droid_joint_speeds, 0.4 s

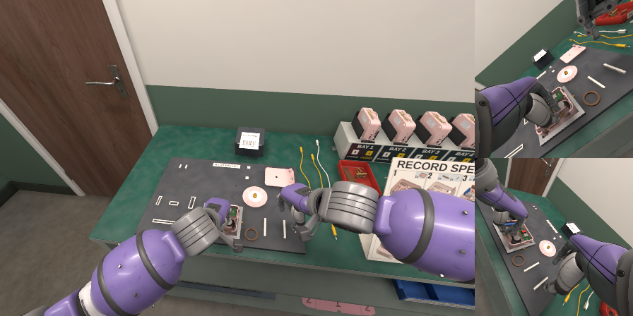R joints 60 53 -77 125 29 -61 52, 388 -103 135, 1 0 -100, 89 45 0, 26, tips 15 18 125, 15 75 125, 6 44 74, -10 40 66. L joints 21 27 -45 117 -2 -75 45, 385 73 66, 5 1 -100, -99 12 -4, 0, tips 15 -40 124, 23 -53 125, 5 -52 126, -10 -43 56. Torso joints 523. Base. Head 5 45. Camera 104 7 622, 71 6 -70, 8 -100 0

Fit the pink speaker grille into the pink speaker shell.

[0.00, 0.00, 0.00, 0.00, 0.00, 0.00, 0.00, 0.72, 0.000, 0.000, 0.000, 0.000, 0.000, 0.000, 0.000, 0.000, 0.000, 0.000, 0.000, 0.000, -0.02, -0.01, -0.01, -0.06, -0.03, 0.07, 0.01, 1.00, 0.000, 0.000, 0.000, 0.000, 0.000, 0.000, 0.000, 0.000, 0.000, 0.000, 0.000, 0.000, 0.000, 0.000, 0.000, 0.000, 0.00, 0.00]
